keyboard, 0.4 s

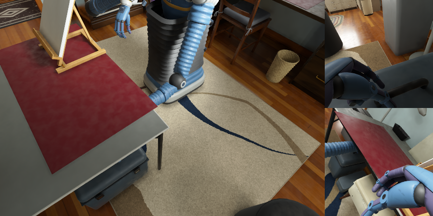R -200 669 1033, 4 100 -4, -49 -2 -87, 43, tips 15 13 144, 23 71 142, 6 71 142, -10 72 137. L -272 1094 404, -47 84 -26, -65 -13 75, 19, tips 16 -16 144, 15 -64 142, 6 -35 80, -9 -32 70. Camera 1462, 2 81 58, 100 -3 0

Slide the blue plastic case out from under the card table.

R> a1 L> a14 f9 s10 x15 thumb 0 -3 1 index 0 2 0 middle 1 0 -3 ring 0 -1 -3
